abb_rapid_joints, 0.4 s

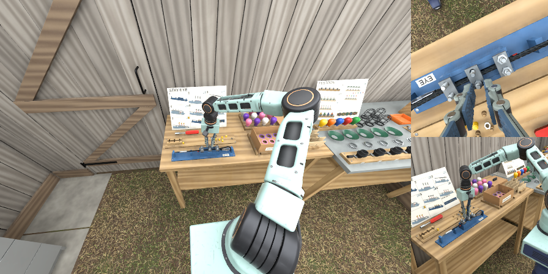R joints 40 68 69 99 -70 67 61, 544 36 81, 1 0 -100, 19 98 0, 18. Torso joints 438. Base. Camera 0 126 725, 68 -8 -73, -12 -99 0
MoveAbsJ [40.3,67.9,68.7,99.0,-70.0,66.7,61.4], vmax, fine, tool0;
g_MoveTo 17.6;
Set_torso [438.5];
Set_base [0.0,0.0,0.0];

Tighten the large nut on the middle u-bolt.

MoveAbsJ [41.3,72.1,73.1,99.0,-73.9,70.9,13.6], vmax, fine, tool0;
